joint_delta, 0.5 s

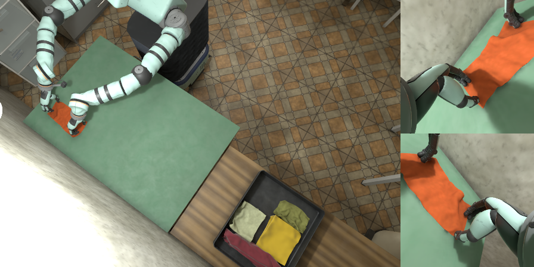R joints 116 39 -78 55 90 -69 61, 805 -88 13, 2 0 -100, 99 10 2, 40, tips 13 13 104, 17 66 105, 3 65 105. L joints 117 35 -79 44 98 -69 50, 817 92 13, -3 0 -100, -99 14 3, 35, tips 12 -16 104, 18 -63 105, 4 -64 105. Torso joints 39. Base. Camera 756 781 1245, -20 -15 -97, -57 82 -1

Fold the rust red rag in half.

R498499499499495505501497t502503500i500500500 L493519502518500498501506t500503500i499496500m499497501 B500500500
